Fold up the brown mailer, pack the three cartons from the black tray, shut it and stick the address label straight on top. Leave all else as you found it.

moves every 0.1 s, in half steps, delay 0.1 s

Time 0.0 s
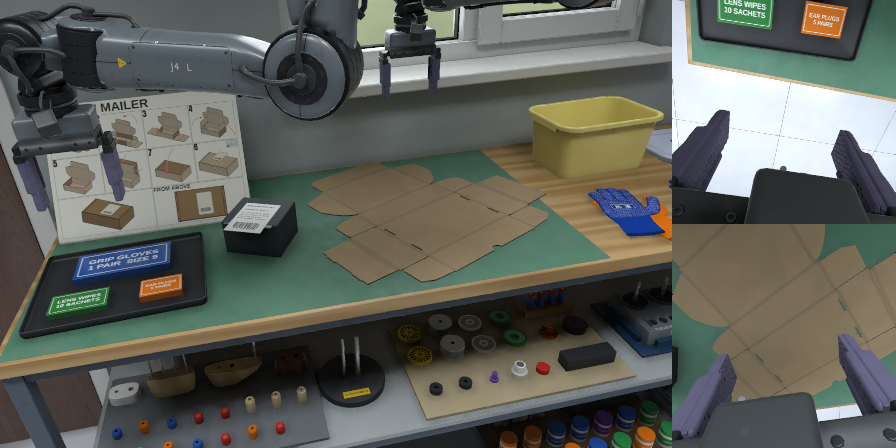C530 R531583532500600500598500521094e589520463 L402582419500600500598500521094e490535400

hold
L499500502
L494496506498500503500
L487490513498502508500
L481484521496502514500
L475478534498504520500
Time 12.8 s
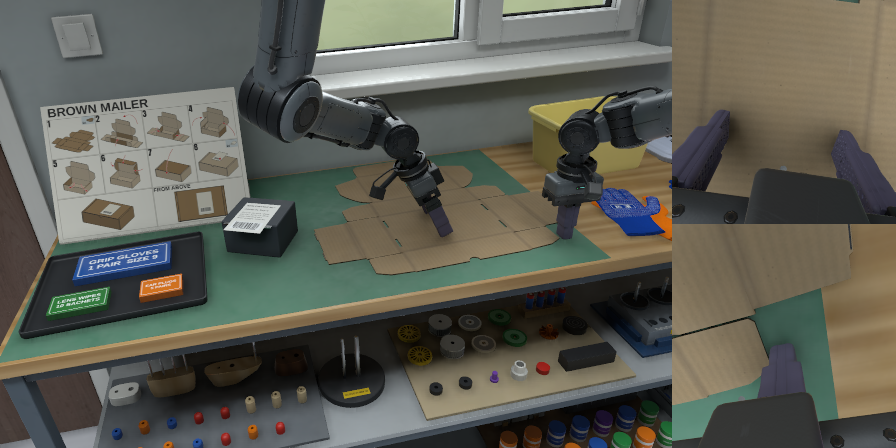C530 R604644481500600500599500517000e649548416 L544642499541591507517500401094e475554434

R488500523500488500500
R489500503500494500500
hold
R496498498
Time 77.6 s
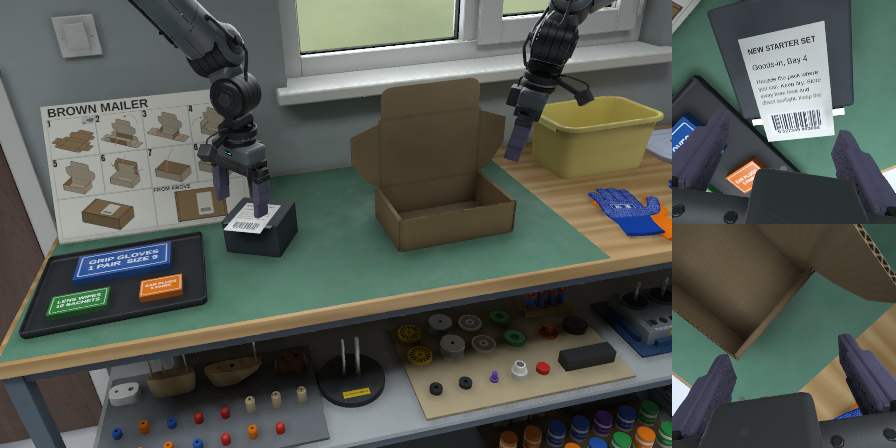C530 R584606506478597507536501593094e665507502 L442617476491600502576508436094e416491440

R531488492502438522500 L378500487497552494500
R532490490503440520500 L378500487497552494500
R530492491501448519500 L376500487497552494500
R524494492501458516500 L376502486496548495500
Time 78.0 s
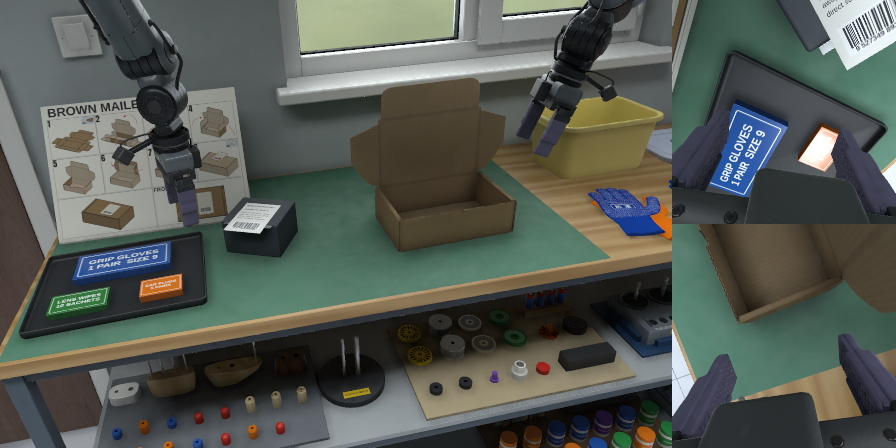C530 R591604504463593495491501600094e678500494 L414617473497600502546503411094e413486430

R514496496501474507500 L378510487497532496500
R503500499501492503500 L388524489498514499500
L419546491
L455564495
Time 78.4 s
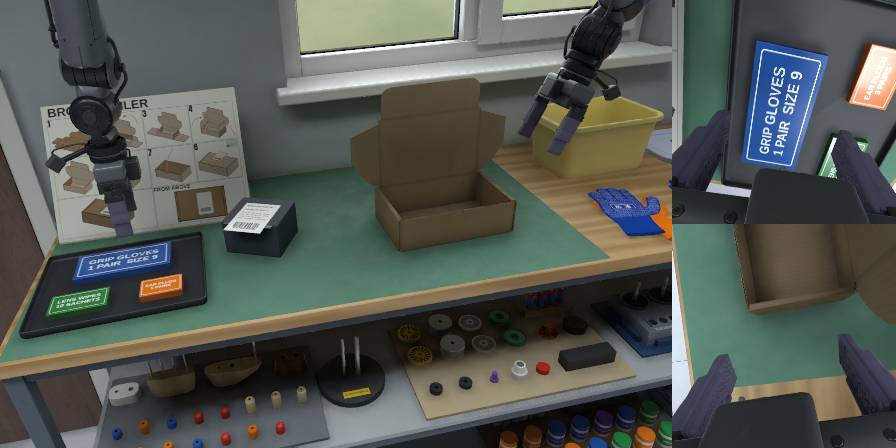C530 R593603504458590490475500597094e681498492 L388621470500600500527500404094e414489433

L485546499
R502500501 L497516501
hold
L501500498500502500500
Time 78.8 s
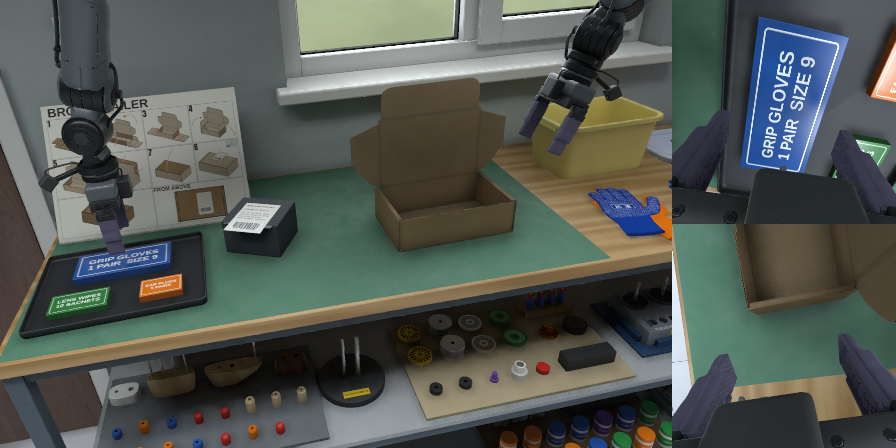C530 R593603504458590490476500597094e681498492 L384628470500600500527500404094e418497439

R500500500
hold
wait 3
L502502501
hold
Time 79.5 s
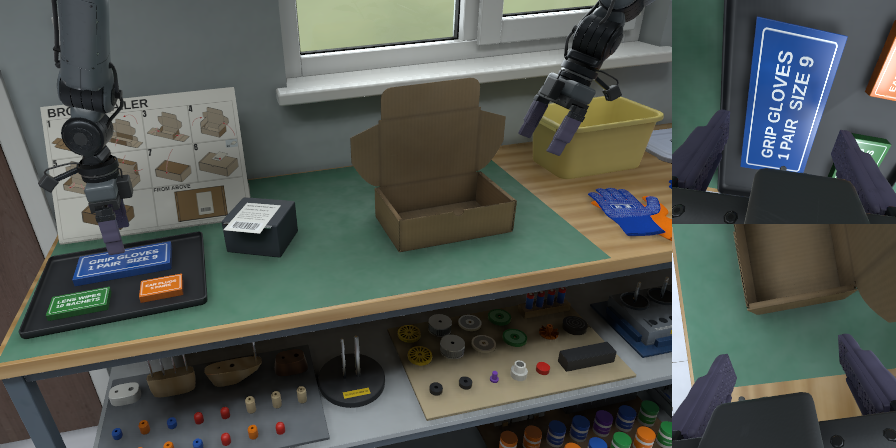C530 R593603504458590490476500597094e681498492 L385628470500600500526500404094e418497439

hold
hold
L496522498
L496544498
L498556499500502500500
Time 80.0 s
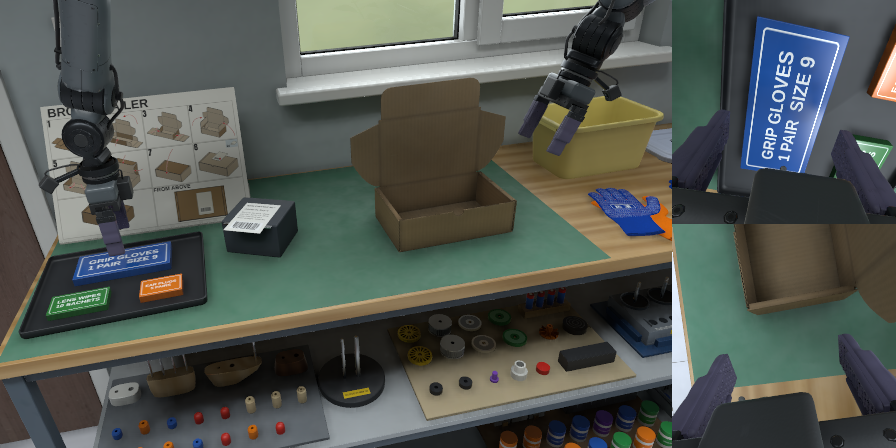C530 R593603504458590490476500597094e681498492 L384630470500600500526500404094e419499440

L496554498
L496538498
L498522499502500501460
L497508501502500501460
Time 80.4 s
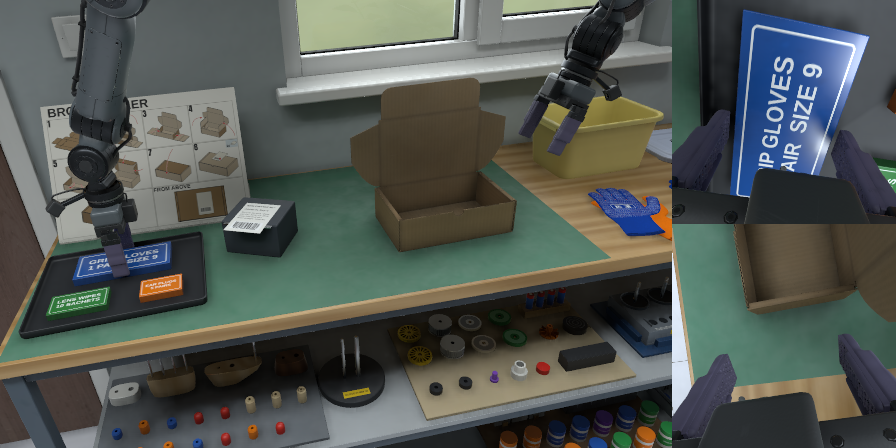C530 R593603504459590490476500597094e681498492 L384641469500600500525500403094e425511444

L500502500500500500460
hold
L500500500499500502460
L500500500499500502490
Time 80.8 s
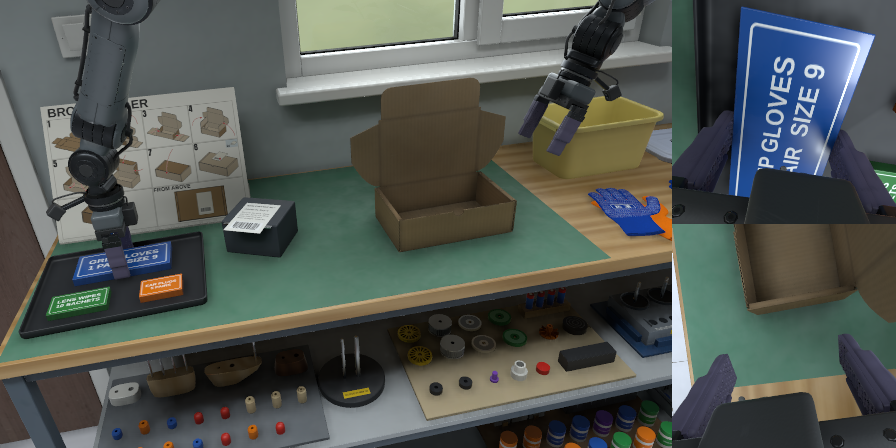C530 R593603504458590490476500597094e681498492 L384642469500600500525500403084e426512444

L500494500500500500490
L498464499500500500490
L497426501
L508398502
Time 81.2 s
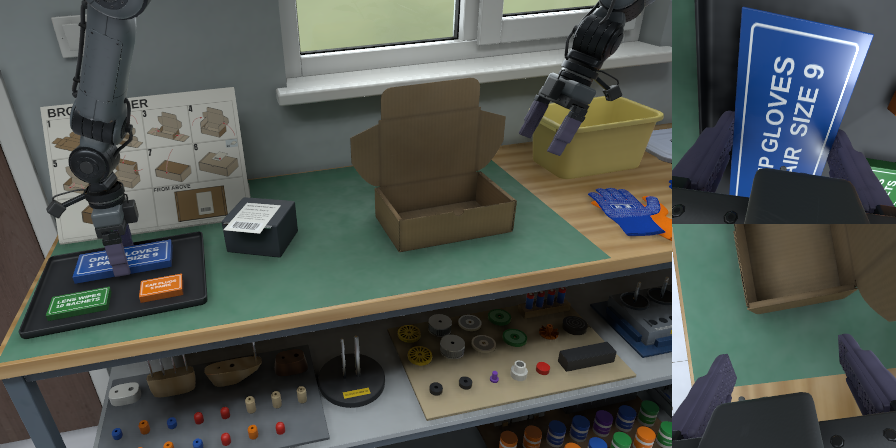C530 R593603504459590490476500597094e681498492 L384639469499600500525500403082e423508443

L530392502
L568418504
L601454510
L621482514e494478486
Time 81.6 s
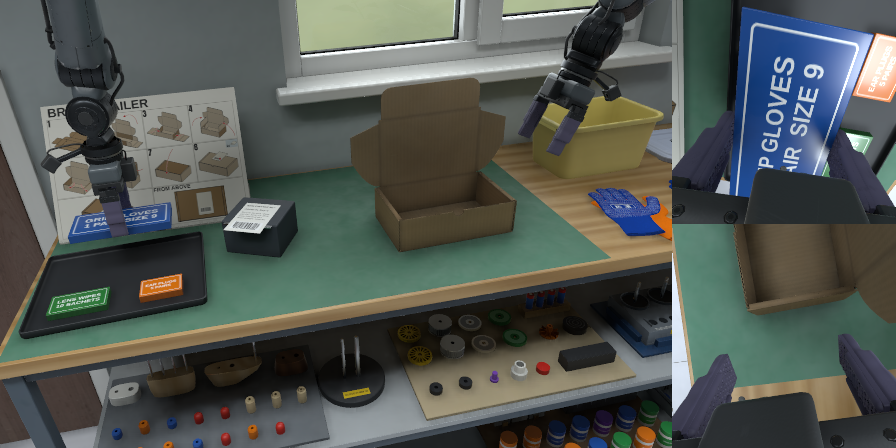C530 R593603504458590490476500597094e681498492 L391618470499600500525501403082e414488431

L626496514501500498500
L623502515
L624502513
L626502514
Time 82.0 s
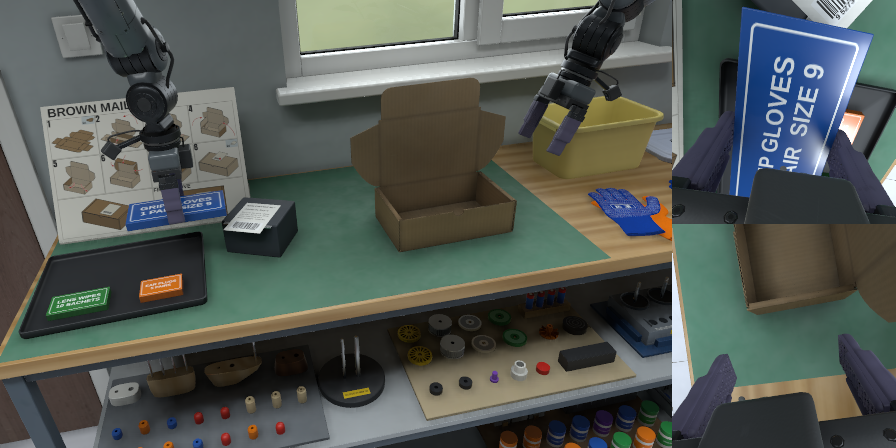C530 R593603504458590490476500597094e681498492 L418616473499600501525501403082e413486429

L624502513
L624502513502502501500e513520552
L623502515
L623502515
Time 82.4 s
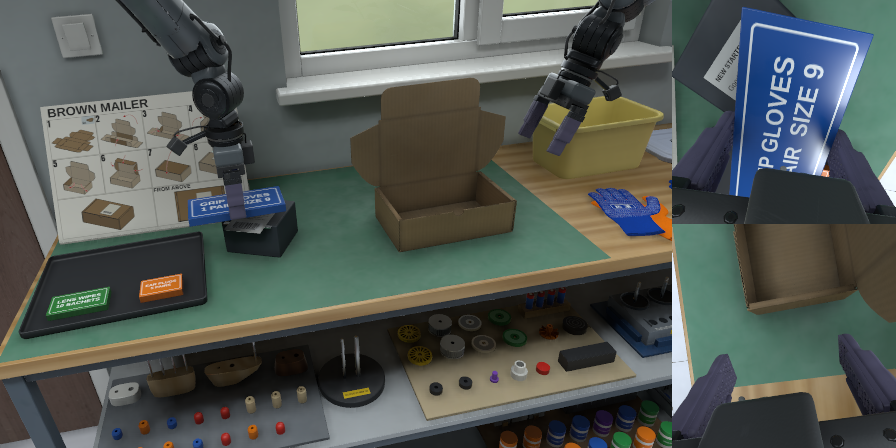C530 R593603504458590490476500597094e681498492 L446616476499600501525501403082e415490437

L624502513
L625502516e542538579
L625502516e553540584
L622504522e563544583
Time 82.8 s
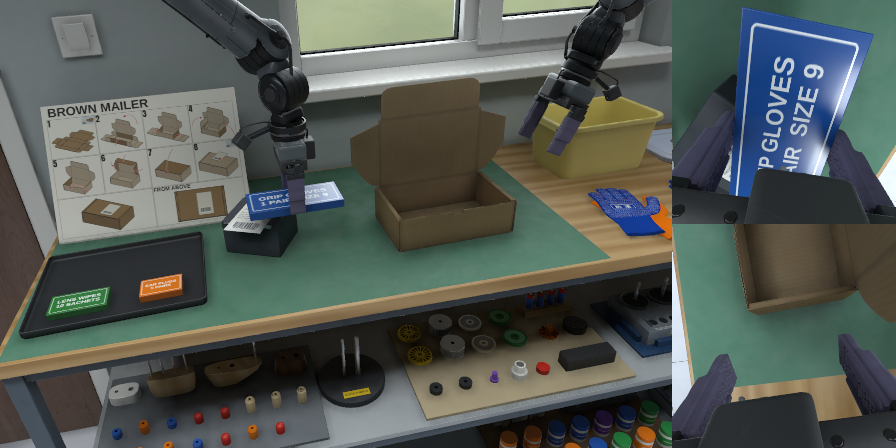C530 R593603504458590490476500597094e681498492 L474617479499600501525502403082e423498453

L620506525e572546581
L620506530503500499500e583544578
L621506532e592542574
L620506534
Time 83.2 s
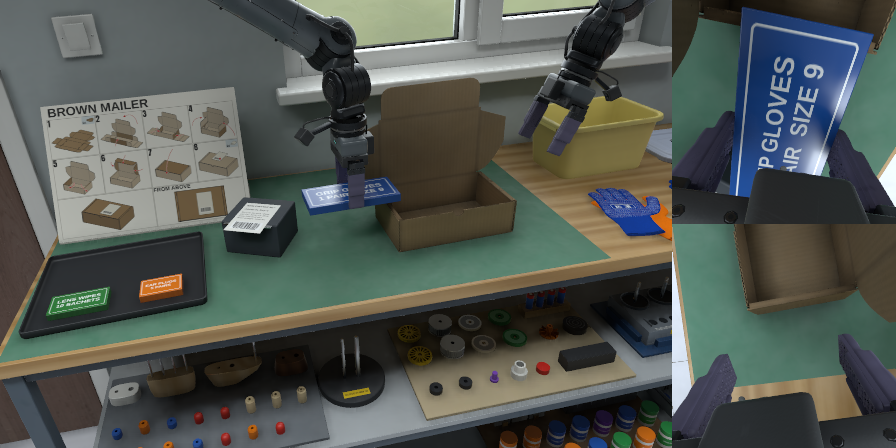C530 R593603504459590490476500597094e681498492 L501618485499600502525502403082e439508471

L620506534
L621506532
L617506530e614526542
L603506527e603516532
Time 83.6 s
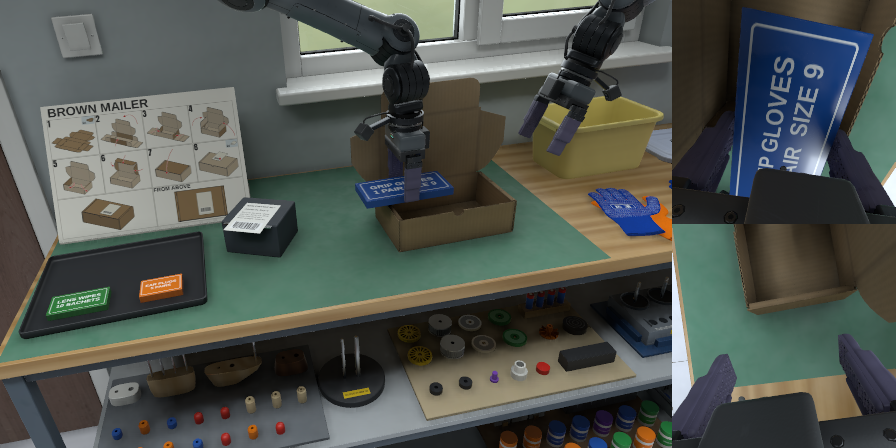C530 R593603504458590490476500597094e681498492 L528619492499600503525503403082e462516484

L584504524e584512522
L547502514
hold
hold
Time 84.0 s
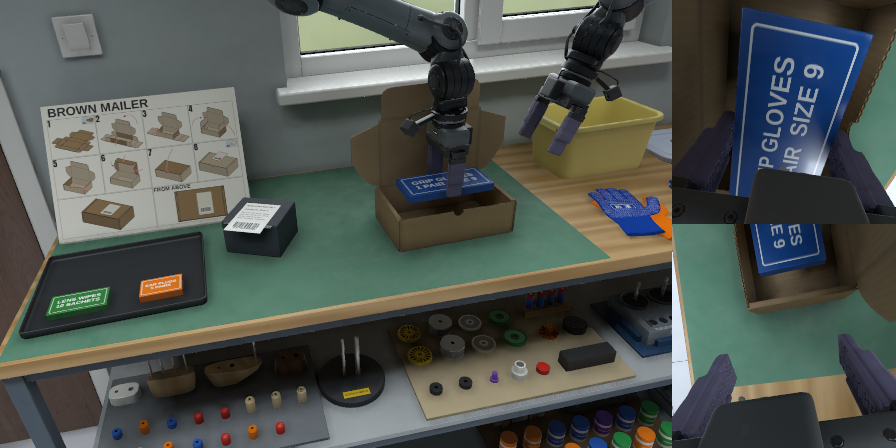C530 R593603504459590490476500597094e681498492 L546621497499600503525503403082e480519489

hold
L500536500
L500572500
L501592498
